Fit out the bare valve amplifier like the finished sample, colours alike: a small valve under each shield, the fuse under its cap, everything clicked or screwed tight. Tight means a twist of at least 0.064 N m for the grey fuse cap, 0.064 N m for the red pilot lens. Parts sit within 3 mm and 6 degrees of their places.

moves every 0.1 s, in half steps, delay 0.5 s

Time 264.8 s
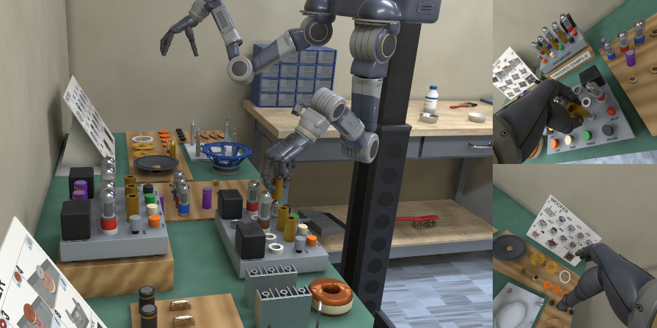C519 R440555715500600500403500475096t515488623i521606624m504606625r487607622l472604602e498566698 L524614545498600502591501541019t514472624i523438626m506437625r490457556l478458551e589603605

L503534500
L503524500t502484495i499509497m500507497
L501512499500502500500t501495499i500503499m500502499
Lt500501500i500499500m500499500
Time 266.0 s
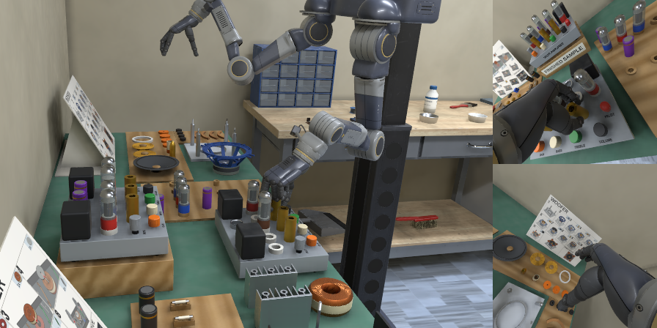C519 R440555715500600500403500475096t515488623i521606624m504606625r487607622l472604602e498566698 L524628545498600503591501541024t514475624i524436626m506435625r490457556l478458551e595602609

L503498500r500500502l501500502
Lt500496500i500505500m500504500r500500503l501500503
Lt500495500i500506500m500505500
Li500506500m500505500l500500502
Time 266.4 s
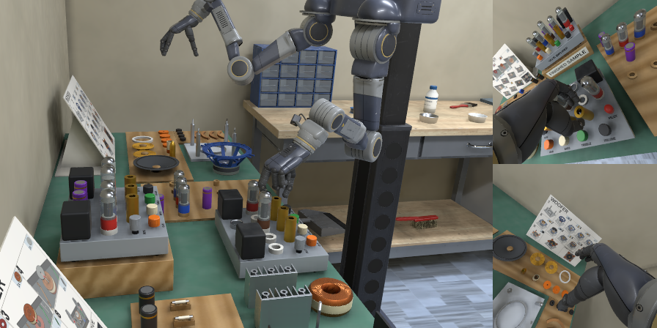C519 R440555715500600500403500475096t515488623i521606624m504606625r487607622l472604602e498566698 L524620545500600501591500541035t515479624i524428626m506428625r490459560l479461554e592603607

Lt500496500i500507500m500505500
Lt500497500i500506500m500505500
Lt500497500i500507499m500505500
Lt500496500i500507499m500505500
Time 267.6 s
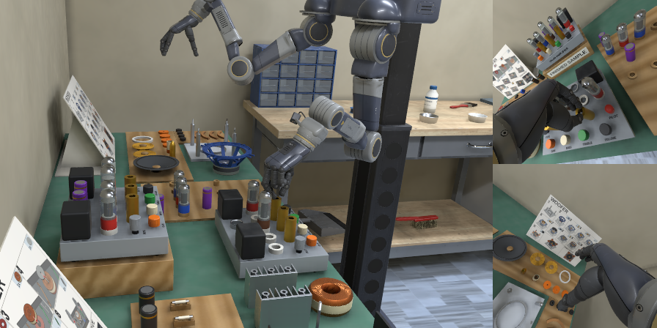C519 R440555715500600500403500475096t515488623i521606624m504606625r487607622l472604602e498566698 L524619545500600500591500541009t515467624i524445625m506443626r490460566l479461560e592603607

L501508501t500496500
L501516501t500499500i500501500
L503522503t500494498i499504499m500503498r500500499l500500499
L506530503t501486495i498507497m499507497r500500497l501500497
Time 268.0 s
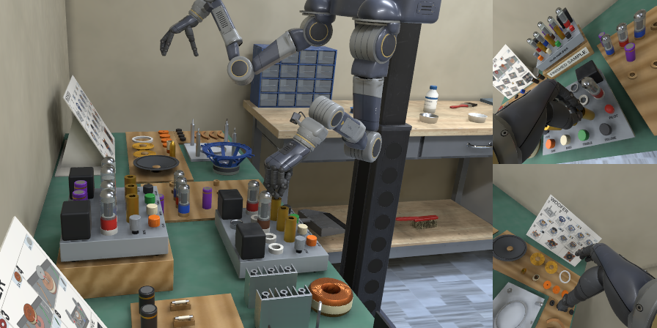C519 R440555715500600500403500475096t515488623i521606624m504606625r487607622l472604602e498566698 L524619545500600500591500541000t515463624i524449626m506449626r490460566l479461560e592603607

L504538502t502479491i497510495m499510495
L503544500r500500497l501499497
L501546501r500500497l501500497
L500542500r500500497l500500498
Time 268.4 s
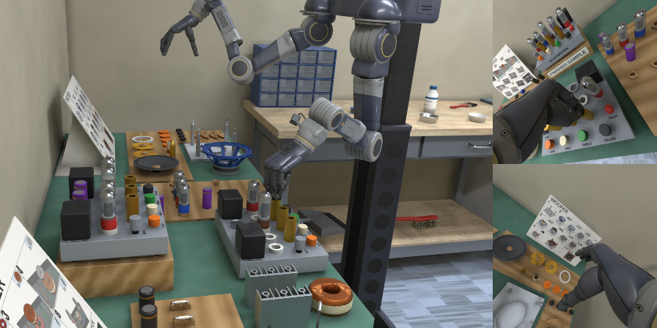C519 R440555716500600500403500475096t515488623i521606624m504606625r487607622l472604602e498566698 L524620545499600500591501541000t515460625i524449626m506450625r490460566l479461560e592602607

L499526499r500500497l500500498
L497506497503500497500m498508496l500500498
L497490497t502489495i499502498m498503497r499500500l501500500
L499478499t500502500i500492501m498492500r500500502l500500502
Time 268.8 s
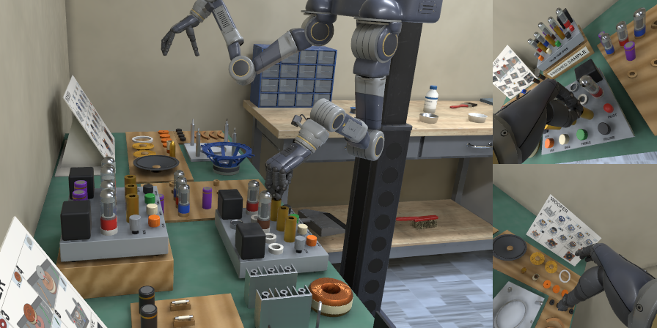C519 R441555717500600500403500475096t515488623i521606624m504606625r487607622l472604602e498566698 L525621546499600499591502541000t515458623i523452624m508451624r490460563l479461556e593602608

L504478502t500512501i501486501m499486500r500500506l500500505
L507488502t500514502i501487501m500487501
Li500491500m500491501l500500503
Ll500500502
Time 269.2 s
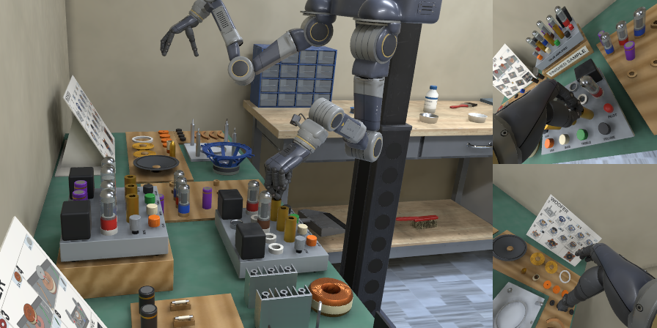C519 R440556715500600500403500475096t515488623i521606624m504606625r487607622l472604602e498566698 L524621545500600500591500541000t515458623i524452624m508451625r490460560l479461553e592603607

Lr500500501
hold
hold
L501500501
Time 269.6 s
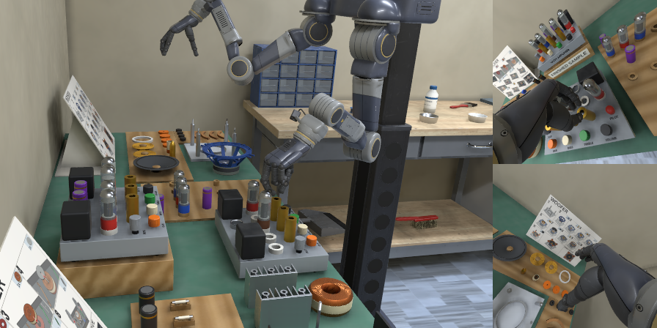C519 R440555716500600500403500475096t515488623i521606624m504606625r487607622l472604602e497566698 L524617545500600500591500541015t515468624i525438625m507438625r490460565l479461558e591603606

hold
hold
hold
L496478501500502500500
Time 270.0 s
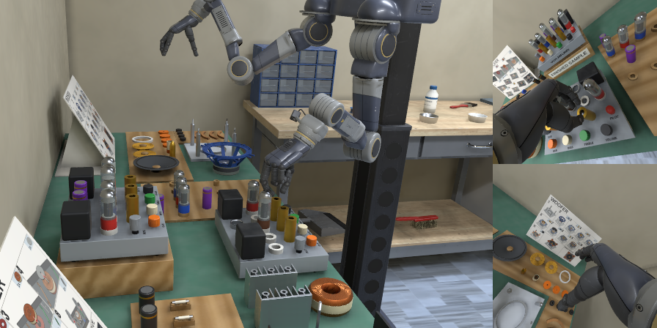C519 R440555715500600500403500475096t515488623i521606624m504606625r487607622l472604602e498566698 L524618545500600500591500541020t515471625i524436625m506436625r490460566l479461560e591603606

L484458503500506500500t500504500i500496500m500496500
L457454509500514500500t500509500i500491500m500491500
L431460517500522500500
L414474521500528500500
L407490522500530500500m500498500
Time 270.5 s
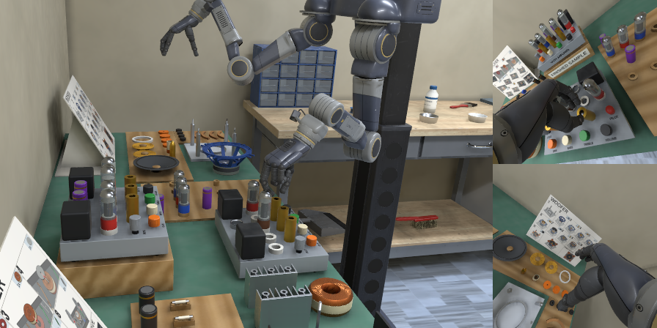C519 R440555715500600500403500475096t515488623i521606624m504606625r487607622l472604602e498566698 L524617545500600500591500541020t515471625i524436625m506436625r490460566l479461560e591603606

L405500524500532500500
L407504522501532501500
L407506522501530501500
L408506524499530501500e448478466
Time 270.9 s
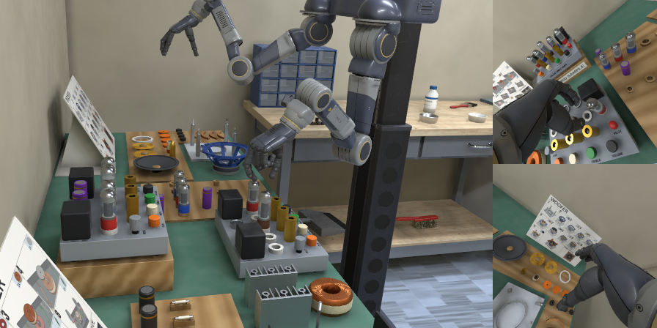C519 R440555715500600500403500475096t515488623i521606624m504606625r487607622l472604602e498566698 L512608548500600500596500529036t515479625i524427625m506427625r490460566l479461560e582603599

L407506522499530501500
L407508522500530503500
L407510522500530503500
L411514521500530503500
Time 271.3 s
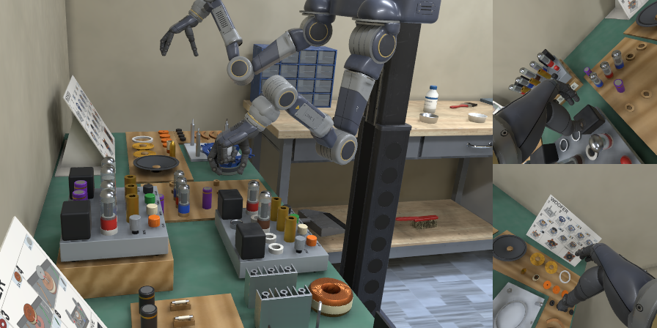C519 R440555715500600500403500475096t515488623i521606624m504606625r487607622l472604602e498566698 L491608553501600501600499505038t515480625i524427625m506426625r490460566l479461560e569600591

L425518519501526501500
L438524515501520501500
L451530512500516503500
L460536509500512503500
